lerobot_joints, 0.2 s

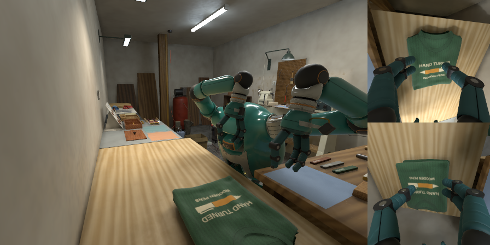R joints 148 11 -72 65 -78 102 103, 417 187 258, 23 -6 -97, -93 27 -24, 54, tips 0 -36 145, 12 34 147, -12 35 147. L joints 106 104 -52 97 -73 100 9, 480 430 259, 23 -7 -97, 93 -26 24, 53, tips 0 36 146, 12 -35 147, -12 -35 147. Torso joints 385. Base. Camera 970 621 474, -59 -78 -21, -80 60 0
{"right_j1.pos": 147.9, "right_j2.pos": 11.1, "right_j3.pos": -71.6, "right_j4.pos": 64.9, "right_j5.pos": -77.5, "right_j6.pos": 102.3, "right_j7.pos": 103.0, "right_grip.pos": 42, "right_thumb_x.pos": 0.0, "right_thumb_y.pos": -36.0, "right_thumb_z.pos": 145.4, "right_index_x.pos": 11.5, "right_index_y.pos": 34.5, "right_index_z.pos": 146.6, "right_middle_x.pos": -11.5, "right_middle_y.pos": 34.8, "right_middle_z.pos": 146.7, "left_j1.pos": 106.2, "left_j2.pos": 104.3, "left_j3.pos": -51.8, "left_j4.pos": 96.7, "left_j5.pos": -73.0, "left_j6.pos": 99.5, "left_j7.pos": 8.6, "left_grip.pos": 42, "left_thumb_x.pos": 0.0, "left_thumb_y.pos": 35.9, "left_thumb_z.pos": 145.5, "left_index_x.pos": 11.5, "left_index_y.pos": -34.6, "left_index_z.pos": 146.9, "left_middle_x.pos": -11.5, "left_middle_y.pos": -34.7, "left_middle_z.pos": 146.5, "t1.pos": 385.0, "forward.pos": 0.0, "left.pos": 0.0, "turn_left.pos": 0.0}

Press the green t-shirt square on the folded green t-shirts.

{"right_j1.pos": 148.3, "right_j2.pos": 10.7, "right_j3.pos": -71.2, "right_j4.pos": 61.6, "right_j5.pos": -76.9, "right_j6.pos": 103.4, "right_j7.pos": 100.3, "right_grip.pos": 42, "right_thumb_x.pos": 0.0, "right_thumb_y.pos": -35.8, "right_thumb_z.pos": 145.4, "right_index_x.pos": 11.5, "right_index_y.pos": 34.8, "right_index_z.pos": 146.6, "right_middle_x.pos": -11.5, "right_middle_y.pos": 35.6, "right_middle_z.pos": 146.7, "left_j1.pos": 107.9, "left_j2.pos": 101.2, "left_j3.pos": -51.2, "left_j4.pos": 93.6, "left_j5.pos": -74.4, "left_j6.pos": 103.5, "left_j7.pos": 8.9, "left_grip.pos": 42, "left_thumb_x.pos": 0.0, "left_thumb_y.pos": 35.8, "left_thumb_z.pos": 145.5, "left_index_x.pos": 11.5, "left_index_y.pos": -34.2, "left_index_z.pos": 146.8, "left_middle_x.pos": -11.5, "left_middle_y.pos": -34.9, "left_middle_z.pos": 146.5, "t1.pos": 385.0, "forward.pos": 0.1, "left.pos": 0.0, "turn_left.pos": 0.0}
